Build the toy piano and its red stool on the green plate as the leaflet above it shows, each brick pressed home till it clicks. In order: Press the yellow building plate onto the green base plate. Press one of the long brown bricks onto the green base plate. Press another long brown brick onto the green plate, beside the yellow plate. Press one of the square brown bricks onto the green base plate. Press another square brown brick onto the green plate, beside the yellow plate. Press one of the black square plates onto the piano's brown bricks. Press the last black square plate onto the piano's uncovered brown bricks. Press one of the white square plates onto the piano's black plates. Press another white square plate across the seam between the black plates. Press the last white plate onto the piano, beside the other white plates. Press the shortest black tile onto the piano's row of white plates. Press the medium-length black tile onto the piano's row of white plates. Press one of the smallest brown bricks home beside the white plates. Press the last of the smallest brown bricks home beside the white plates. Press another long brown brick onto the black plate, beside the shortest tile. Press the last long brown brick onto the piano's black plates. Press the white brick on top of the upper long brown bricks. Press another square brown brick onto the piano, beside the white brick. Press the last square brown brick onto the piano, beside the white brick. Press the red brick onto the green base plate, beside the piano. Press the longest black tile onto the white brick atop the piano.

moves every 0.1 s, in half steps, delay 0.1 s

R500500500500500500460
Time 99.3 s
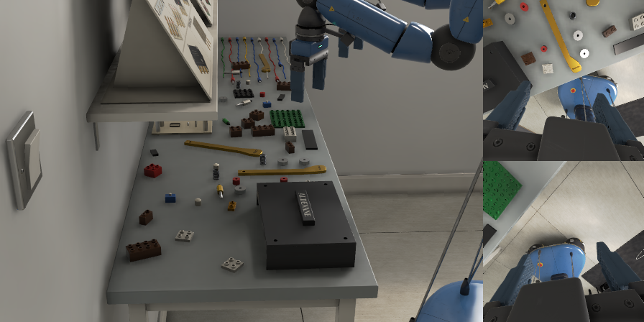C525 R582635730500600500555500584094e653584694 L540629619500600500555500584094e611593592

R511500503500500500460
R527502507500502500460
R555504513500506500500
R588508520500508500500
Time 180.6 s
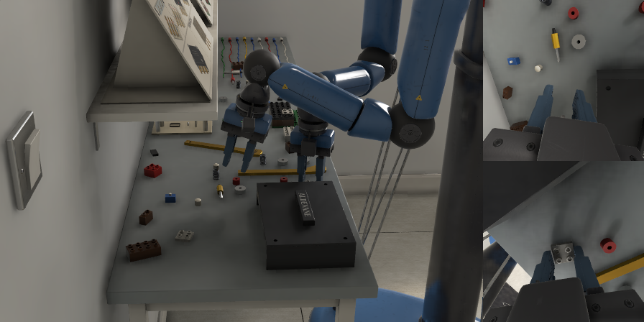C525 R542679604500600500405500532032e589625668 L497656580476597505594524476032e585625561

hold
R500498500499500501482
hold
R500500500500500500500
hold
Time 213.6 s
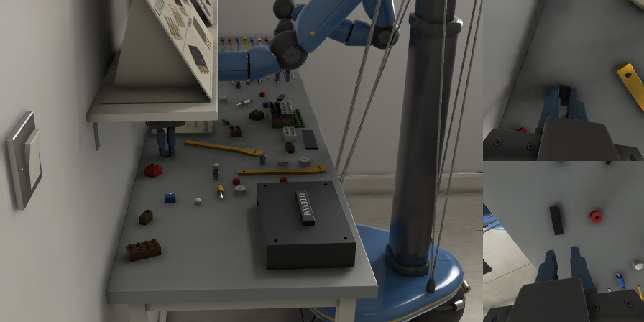C525 R535669771500600500403500526023e613629764 L452681651500600501595500532015e531612655

L506474503503506534500
L511464506504508544500
L527462516502510548500
L551464531502512548500
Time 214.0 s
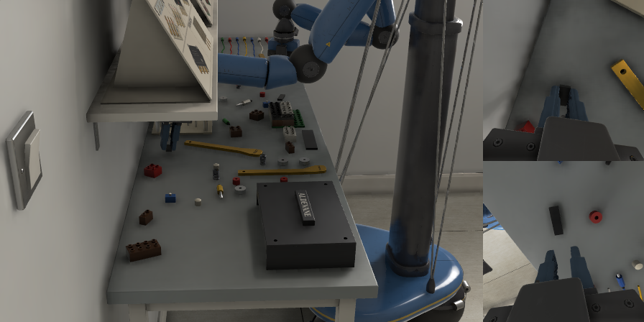C525 R535669771500600500403500526023e613629764 L453675651477597503594521528015e546623656

L575468547501512538500
L593474560498512521500
L601482569497512506500
L601490574497512494500
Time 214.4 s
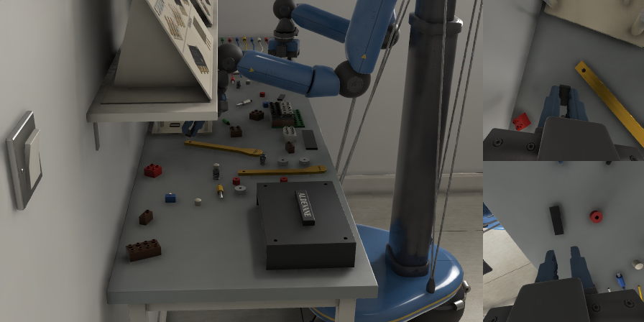C525 R535669771500600500403500526023e613629764 L468668660452588506587546520015e574632659

L597496579499510484500
L596502583499510479500
L588506584499512476500
L580508584500512475500
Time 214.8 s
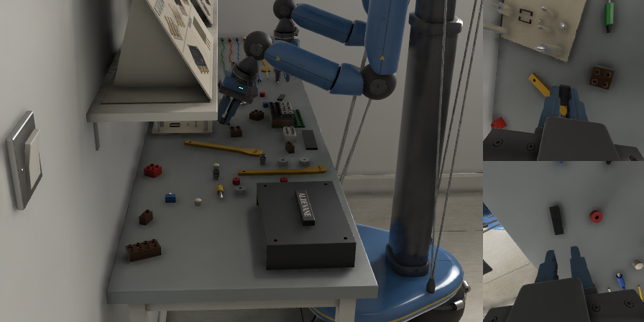C525 R535669771500600500403500526023e613629764 L490667677460591508591539512015e589634659

L565508571500508477500
L542508548500506483500
L521506527500504489500
L508502511
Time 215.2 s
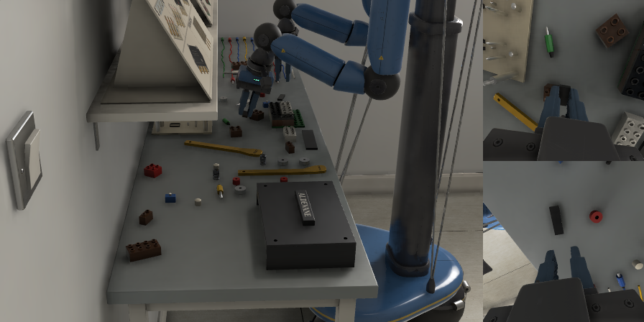C525 R535669771500600500403500526023e613629764 L504668692475596509597525506015e590634659

hold
hold
R500498500
R500488500e500490500 L499490501e500490500
R500472500e500474500 L499474501e500472500
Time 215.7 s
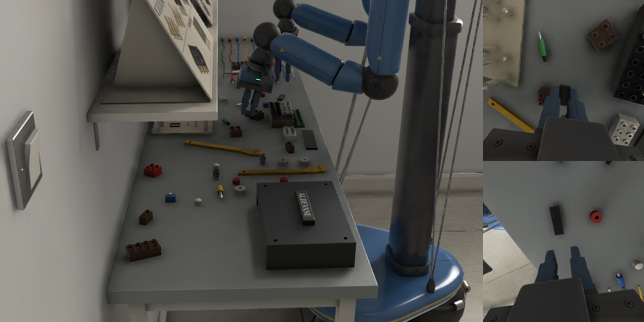C525 R535669771500600500403500526023e613629764 L505669693477597509597522505015e589634659

R500462500e500460500 L500462500e500460500
R500464500e500460500 L501462499e501460499
R501474501e500470500 L501472499e500470500
R500488500 L500488500
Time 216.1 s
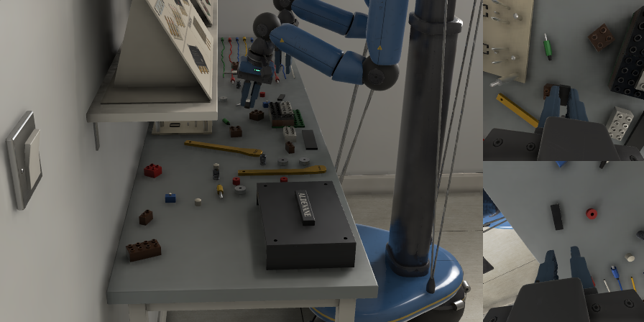C525 R535662771500600500403500526023e613622764 L505661693477597509597522505015e589626659

R500496500
hold
hold
hold
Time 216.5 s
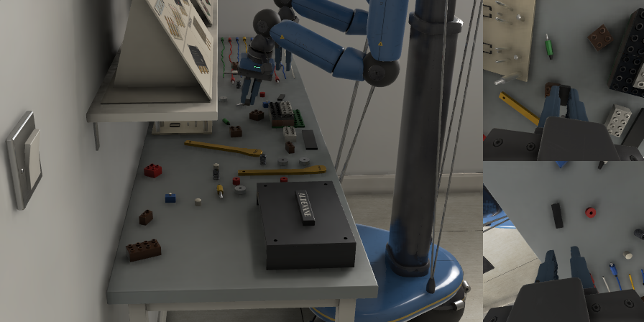C525 R535660771500600500403500526023e613621764 L505660693477597509597522505015e589625659

R499510493 L514502506497500497500
R497524483 L532506513496500493500
R495540472 L559514526494500486500
R493552465 L582520537494500480500
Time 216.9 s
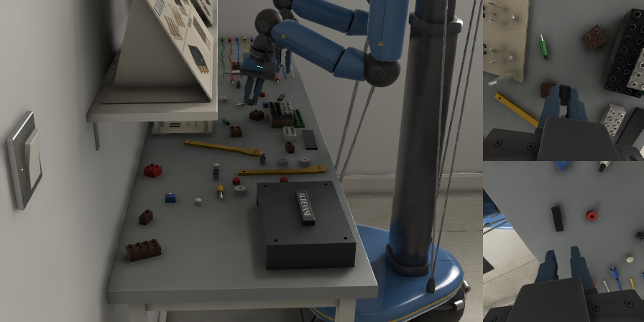C525 R535663769500600500403500526023e613620765 L508661695480598507598520505015e590625659

R495544469500500500500 L592524539493500479500
R496528479 L589522539492500477500
R499512490 L568516529493500482500
R500504497 L542512517497500489500
